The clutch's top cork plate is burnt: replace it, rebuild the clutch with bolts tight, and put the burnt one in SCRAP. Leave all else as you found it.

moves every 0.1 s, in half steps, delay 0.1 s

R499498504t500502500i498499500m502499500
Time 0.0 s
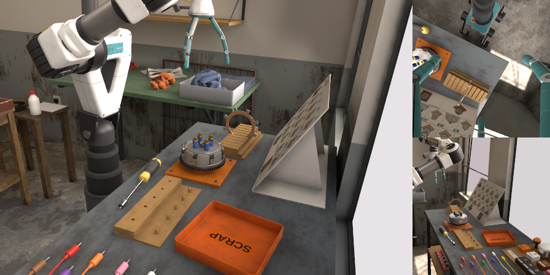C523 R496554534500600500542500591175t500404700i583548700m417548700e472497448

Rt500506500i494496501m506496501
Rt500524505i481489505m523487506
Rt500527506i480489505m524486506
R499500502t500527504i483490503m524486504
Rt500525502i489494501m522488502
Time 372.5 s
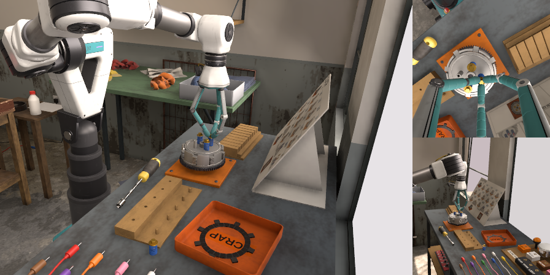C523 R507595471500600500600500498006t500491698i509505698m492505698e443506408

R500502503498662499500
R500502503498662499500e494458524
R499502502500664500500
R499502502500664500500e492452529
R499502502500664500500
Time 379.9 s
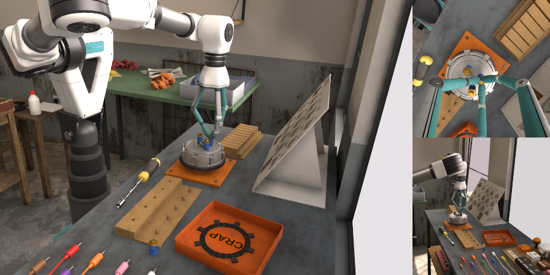C523 R507595472500600500594500465006t500491698i509504698m492506698e442505409

R499502502500662500500e496462522
R499502502500662500500
R499502502500662500500e494452531
R499502502500636500500
R499502502500590500500
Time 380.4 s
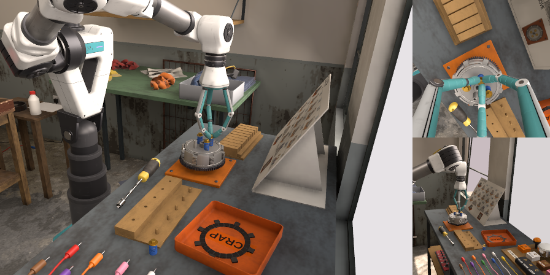C523 R507595471501600500509500400006t500491698i509504698m492506698e441496413

hold
hold
hold
hold
R499500504
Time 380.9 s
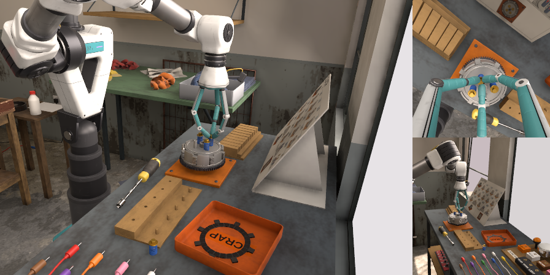C523 R507595471501600500470500405006t500491698i509504698m492506698e440492416

R499498504500490500500t500506498i490495496m510493496
R499496504500450500500t500500501i498500499m502497499
R498492503500400500500t500495502i503503501m496501501e504532478
R499492502500362500500t500495502i504503502m495501501e506544472
R499494502499346502500t500496501i504502502e506546472
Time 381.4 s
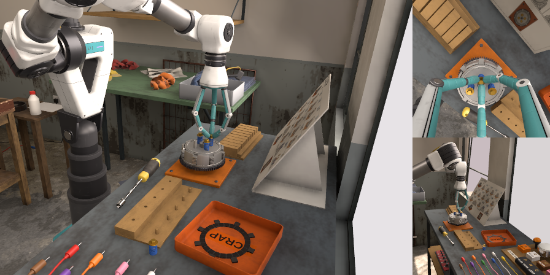C523 R507595471500600500501500400011t500488699i510506699m490506699e441494415

R500496503500340500500i502501500
R500498503500338500500e507546475
R499498502500338500500
R498498503500338500500
R499500504499338502500e508542483
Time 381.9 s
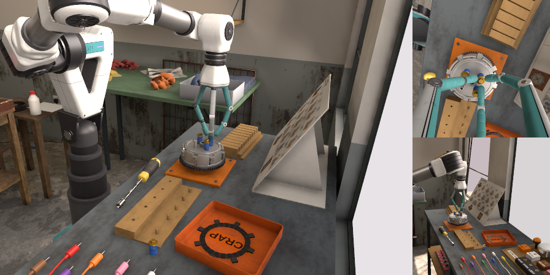C523 R507595471500600500590500456017t500485700i513507699m487507700e442503410

R500500503499338502500
R500498503500338500500e504532488
R499498502500338500500
R498498503500338500500
R498498503500338500500e504536488
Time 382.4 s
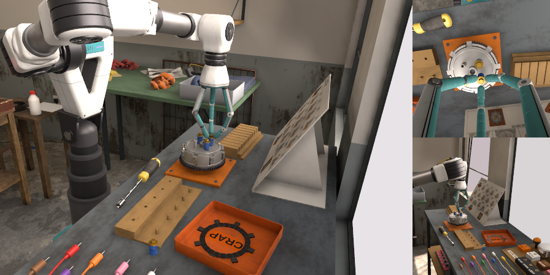C523 R507595471500600500579500561017t500485700i513507699m487507700e443511407

R499498504500338500500
R500498503500338500500e506532492
R499498502498338499500
R499498502498338499500e502526491
R498500503498338499500
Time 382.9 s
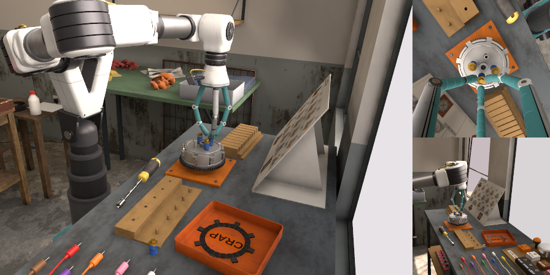C523 R507595471500600500479500598017t500485700i513507699m487507700e444517405

R500500503500338500500
R500498503500338500500e502526494
R499496502500338500500
R498496503500338500500
R498498503498338499500e502528494
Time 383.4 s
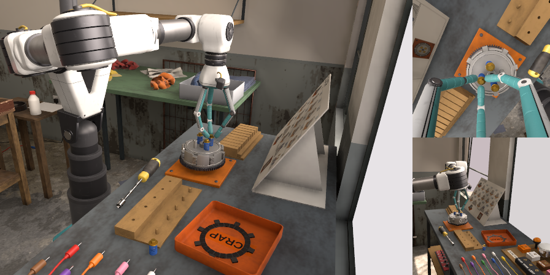C523 R507595471500600500403500524017t500485700i513507699m487507700e445523404

R500504503500338500500
R500508503498346499500e502524497
R499506502500388500500
R498502503500436500500
Rm501500500
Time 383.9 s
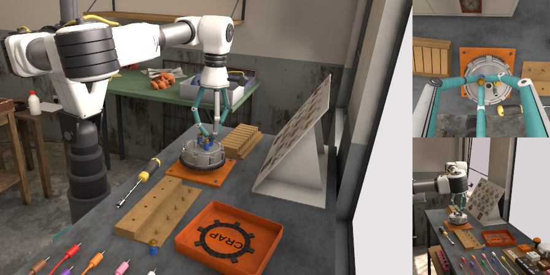C523 R507596471500600500427500431017t500485700i513507699m487507700e446528403

Rt500501500
hold
hold
Ri496498501m505497500
R500498503498508499500
R500498503498550499500i499500500m501500500
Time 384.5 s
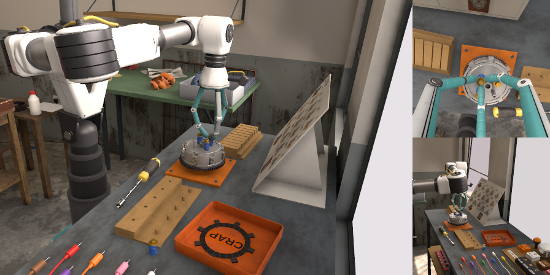C523 R507596471500600500431500427015t500485700i512507700m488507700e446528403

R500498503498598499500t500507498i494496497m508496497
R500500503500636500500t500512496i487493494m514492494e497486500
R499500504500654500500t500509497i489494496m512492495
R499502504500660500500t500504499i494497498m507494497e496476502
R499502504500662500500t500505498i492496497m508493496
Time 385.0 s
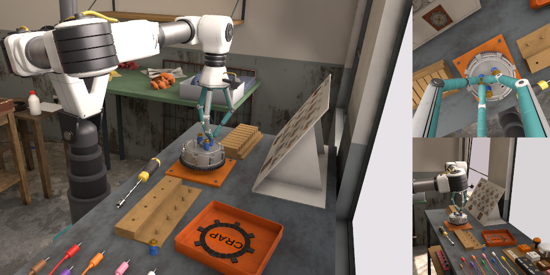C523 R507595471500600500400500492007t500491698i509504698m492507699e446526404

R499502504500662500500t500506498i491496497m509493496e493476499
R500502503500662500500t500507498i489495496m511492495
R500502503500662500500t500508497i488494495m512491494e494474501
R500502503500662500500t500509497i487493495m513490494
R500502503501662498500t500510496i485493494m514489493
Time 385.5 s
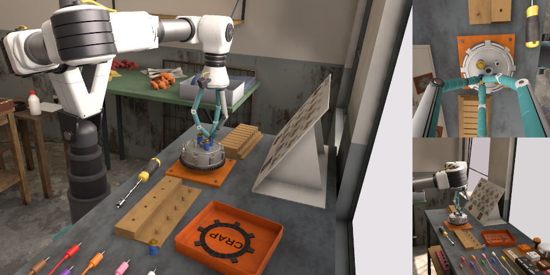C523 R507595471500600500449500586006t500491698i509504698m492507699e445521404

R500502503501662498500e495476504
R500502503500664500500
R500502503500664500500
R500502503500664500500e497474508
R502502501498662499500
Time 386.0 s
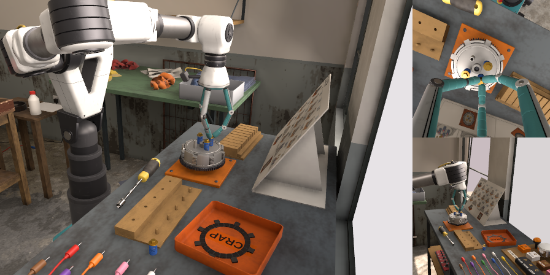C523 R507596472500600500556500583006t500491698i509503698m492506699e444515406

R502502501498662499500e493464509
R502502501500662500500
R500502500500662500500
R500502500500662500500e491464511
R499502502500662500500
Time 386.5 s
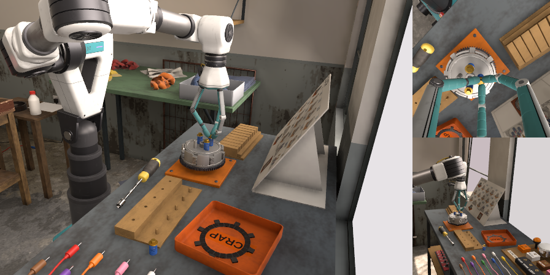C523 R507596472500600500599500486006t500491698i509503698m492506699e443509408

R499502502500662500500
R499502502500662500500e494462518
R499502502500662500500
R498502503500664500500
R498502503500656500500e494460524
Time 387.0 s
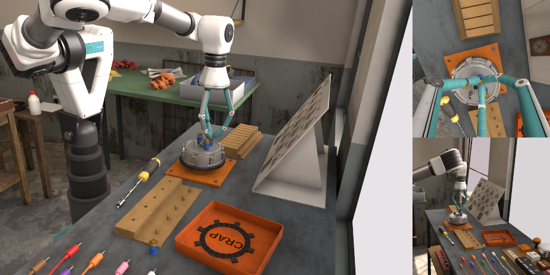C523 R507596471500600500531500405006t500491698i509503698m492506699e442501411

R498502503500614500500
hold
hold
hold
hold
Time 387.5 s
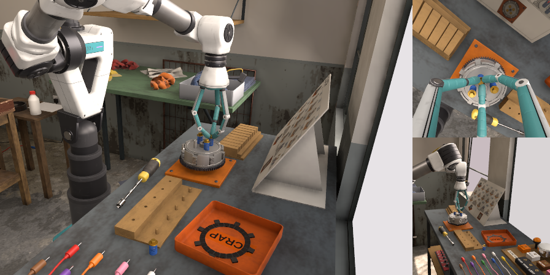C523 R507596471500600500471500404006t500491698i509503698m492506699e441495414

hold
R498500503t500508497i488494495m512491494
R498498503t500500499i496499498m504496497
R498492503t500491501i506505500m494502500
R498484503t500489502i509507502m490504501
R499472504500500500500t500490502i510507502m489505501
R498466499500498500500t500496501i505503501m494503501
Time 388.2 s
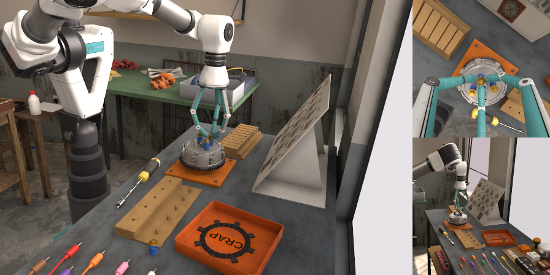C523 R507595471500600500471500404023t500481699i515509699m485509699e441495414

R492472481500482500500m499500500
R483480454500462500500
R469490416500434500500e445524434
R461498384500410500500
R454508366499394502500
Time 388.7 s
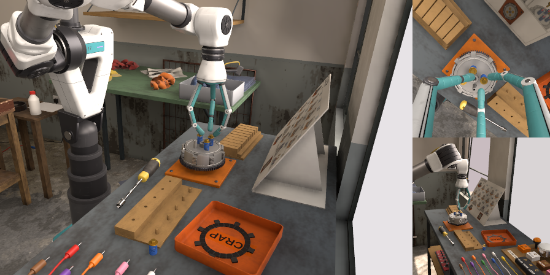C523 R505590463500600500493500400029t500479700i518511699m482510699e436495409

R452518359499388502500
R452528359499386502500e410562417
R452532359498386499500
R452536359498384499500
R451536361497384500500
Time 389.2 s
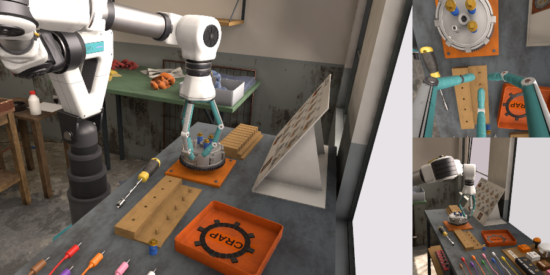C523 R496595434501600501564500423029t500479700i518511699m482510699e418506391

R451538361499384502500e413558453
R454536360497384500500
R454536360497384500500
R452536359497384500500
R451538361499386502500
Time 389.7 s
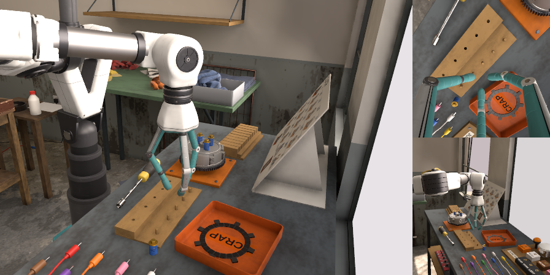C523 R487603405501600500600499493029t500479700i518511699m482510699e400518381

R454536363499388502500e434540484
R459530383497402500500e447528490
R468522407498422499500
R480518444498450499500
R490518474
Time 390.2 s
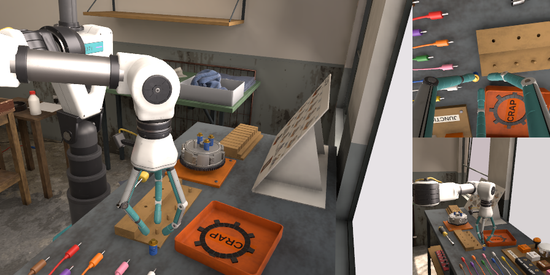C523 R479610381500600501582499557029t500479700i518511699m482510699e387526378

R496514495
hold
hold
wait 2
R499506504
R499516504
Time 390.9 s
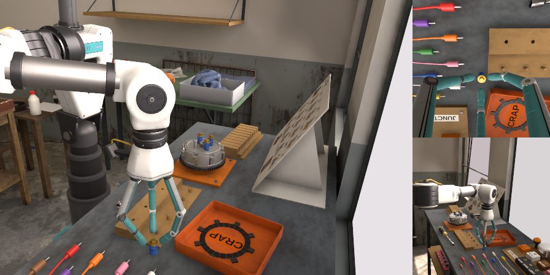C523 R478612378500600500578500563029t500479700i518511699m482510699e386528377

R499524504
R500526503
R500520503
R499516502
hold
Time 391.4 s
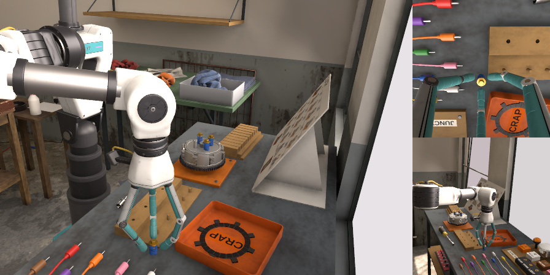C523 R478616379500600500578500563029t500479700i518511699m482510699e387529377

hold
hold
hold
Rt500506500i495497500m504498500
Rt500511500i490494500m509495500
Rt500503499i496497499m504498499
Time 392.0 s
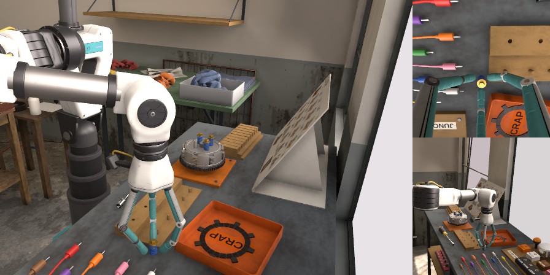C523 R478618378500600500578500563023t500483700i516509699m484509699e387530377

Rt500505498i494496498m507496498
Ri494497498
Rt500505500
Rm505497499
hold
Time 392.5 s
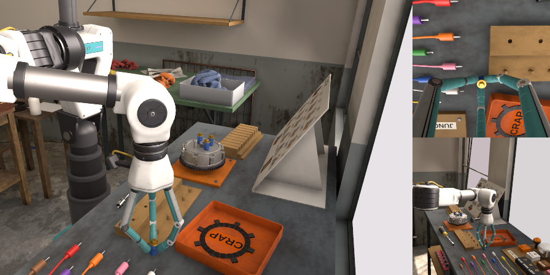C523 R478618378500600500578500563013t500487699i511506699m489506699e387530377

R499496504i495497498
R499492504m506497498
R499482504
R499468502
R502458514499488502500
